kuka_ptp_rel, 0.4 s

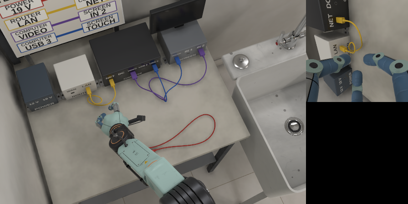R joints -8 10 117 -102 11 -36, 560 40 130, 70 -7 -71, -55 59 -59, 24, tips 0 -20 147, 18 10 146, -17 10 146. Torso joints 182. Base. Camera 83 145 1454, 31 -18 -93, -48 -88 1

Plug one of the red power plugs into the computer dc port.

PTP_REL {A1 13.91, A2 -2.05, A3 2.48, A4 -4.09, A5 -28.62, A6 22.41}
